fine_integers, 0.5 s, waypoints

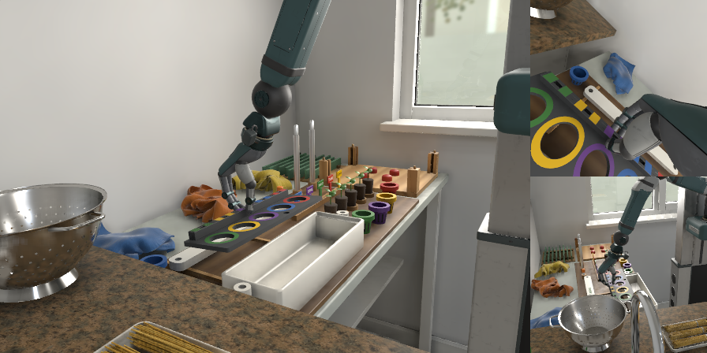R 94 -559 135, 1 20 -98, 1 -98 -20, 11, tips 15 33 124, 21 58 125, 4 59 125. Base. Camera 768 -33 427, -79 -55 -26, -56 83 -4
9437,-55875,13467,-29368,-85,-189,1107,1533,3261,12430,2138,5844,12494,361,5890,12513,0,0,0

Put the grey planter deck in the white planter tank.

9064,-47055,12384,-29525,-90,-190,0,1709,5002,11840,2069,4876,12135,397,5346,12267,0,0,-6
